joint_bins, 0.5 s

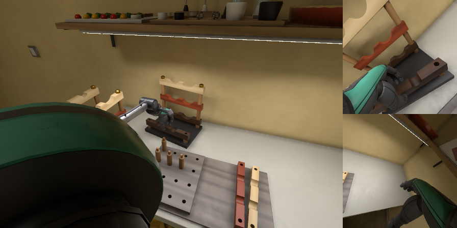R joints 73 28 -42 112 48 -116 54, 464 -92 423, 0 0 -100, 100 0 0, 96, tips 15 -12 123, 21 106 124, 4 106 125, -13 107 122, -28 104 102. L joints 1 57 12 64 59 -47 -6, 431 674 77, 4 2 -100, -92 -39 -4, 31, tips 15 -21 124, 24 -67 126, 6 -67 125, -10 -43 56, -22 -42 51. Torso joints 387. Base. Head 56 33. Camera 58 74 616, 47 69 -55, 82 -57 -1

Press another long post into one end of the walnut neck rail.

128 128 128 128 128 128 128 255 128 128 128 128 128 128 128 128 128 128 128 128 128 128 128 110 135 142 151 126 118 142 85 128 126 128 127 127 128 128 127 128 128 130 133 129 131 133 128 128 128 128 128 128
